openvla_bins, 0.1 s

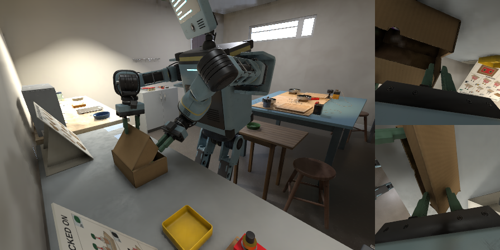R -250 23 768, -3 95 32, -76 18 -63, 41. L -116 94 702, -61 68 -40, 72 28 -63, 19. Base. Camera 455, -4 -93 -36

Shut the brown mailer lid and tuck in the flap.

128 128 128 128 128 128 91 134 128 127 141 134 122 19 128 128 128
